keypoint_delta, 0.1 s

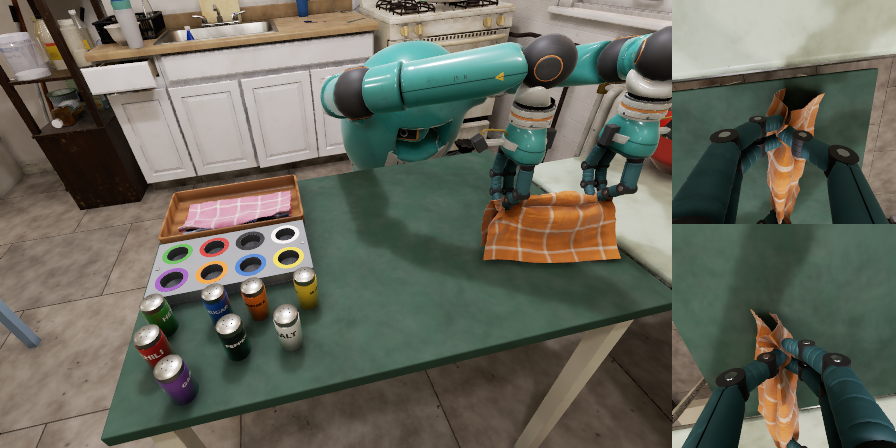R 286 373 524, -1 100 0, -4 0 100, 0, tips 0 -5 146, 12 5 147, -12 5 148. L 457 374 528, -1 100 0, 5 0 -100, 0, tips 0 3 140, 12 -7 144, -12 -8 144. Base. Camera 480, -4 61 79, 100 6 0

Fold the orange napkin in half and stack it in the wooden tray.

R496486505501500499499500499t500532478i500476486m500473484 L496486510501500500500500500t500482489i500518491m500518490 B500500500
